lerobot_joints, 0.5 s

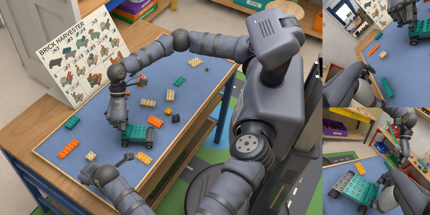R joints 80 15 -84 72 110 -67 -48, 529 52 824, -9 -2 -100, -17 99 0, 21, tips 15 23 124, 15 73 125, 6 44 66, -10 41 60, -21 40 54. L joints 62 68 -67 105 75 -52 6, 548 296 809, 0 0 -100, -87 50 0, 56, tips 15 2 125, 15 -95 126, 6 -44 74, -10 -40 66, -21 -39 59. Torso joints 567. Base. Camera 191 772 1859, 17 -63 -76, -97 -25 0
{"right_j1.pos": 80.4, "right_j2.pos": 15.1, "right_j3.pos": -84.1, "right_j4.pos": 71.9, "right_j5.pos": 110.3, "right_j6.pos": -67.5, "right_j7.pos": -47.7, "right_grip.pos": 21, "right_thumb_x.pos": 15.0, "right_thumb_y.pos": 22.7, "right_thumb_z.pos": 124.5, "right_index_x.pos": 15.1, "right_index_y.pos": 72.7, "right_index_z.pos": 125.4, "right_middle_x.pos": 6.0, "right_middle_y.pos": 43.8, "right_middle_z.pos": 66.4, "right_ring_x.pos": -9.8, "right_ring_y.pos": 41.5, "right_ring_z.pos": 59.6, "right_little_x.pos": -21.2, "right_little_y.pos": 40.3, "right_little_z.pos": 54.1, "left_j1.pos": 61.6, "left_j2.pos": 67.7, "left_j3.pos": -66.8, "left_j4.pos": 104.9, "left_j5.pos": 75.1, "left_j6.pos": -52.5, "left_j7.pos": 6.5, "left_grip.pos": 59, "left_thumb_x.pos": 15.0, "left_thumb_y.pos": 2.1, "left_thumb_z.pos": 124.7, "left_index_x.pos": 15.0, "left_index_y.pos": -95.0, "left_index_z.pos": 125.8, "left_middle_x.pos": 6.1, "left_middle_y.pos": -43.6, "left_middle_z.pos": 74.3, "left_ring_x.pos": -9.6, "left_ring_y.pos": -39.9, "left_ring_z.pos": 65.9, "left_little_x.pos": -21.3, "left_little_y.pos": -39.2, "left_little_z.pos": 59.4, "t1.pos": 566.8, "forward.pos": 0.0, "left.pos": 0.0, "turn_left.pos": 0.0}

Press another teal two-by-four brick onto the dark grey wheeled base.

{"right_j1.pos": 79.9, "right_j2.pos": 15.3, "right_j3.pos": -84.2, "right_j4.pos": 72.3, "right_j5.pos": 109.9, "right_j6.pos": -67.1, "right_j7.pos": -47.7, "right_grip.pos": 6, "right_thumb_x.pos": 15.1, "right_thumb_y.pos": 25.7, "right_thumb_z.pos": 124.0, "right_index_x.pos": 15.4, "right_index_y.pos": 69.9, "right_index_z.pos": 125.0, "right_middle_x.pos": 6.0, "right_middle_y.pos": 43.8, "right_middle_z.pos": 65.8, "right_ring_x.pos": -9.9, "right_ring_y.pos": 42.2, "right_ring_z.pos": 58.9, "right_little_x.pos": -20.8, "right_little_y.pos": 40.4, "right_little_z.pos": 54.2, "left_j1.pos": 61.6, "left_j2.pos": 67.7, "left_j3.pos": -66.8, "left_j4.pos": 104.9, "left_j5.pos": 75.1, "left_j6.pos": -52.5, "left_j7.pos": 6.5, "left_grip.pos": 59, "left_thumb_x.pos": 15.1, "left_thumb_y.pos": 2.0, "left_thumb_z.pos": 124.7, "left_index_x.pos": 15.0, "left_index_y.pos": -95.2, "left_index_z.pos": 125.8, "left_middle_x.pos": 6.1, "left_middle_y.pos": -43.6, "left_middle_z.pos": 74.2, "left_ring_x.pos": -9.9, "left_ring_y.pos": -40.3, "left_ring_z.pos": 65.5, "left_little_x.pos": -21.1, "left_little_y.pos": -39.2, "left_little_z.pos": 59.4, "t1.pos": 566.8, "forward.pos": 0.0, "left.pos": 0.0, "turn_left.pos": 0.0}
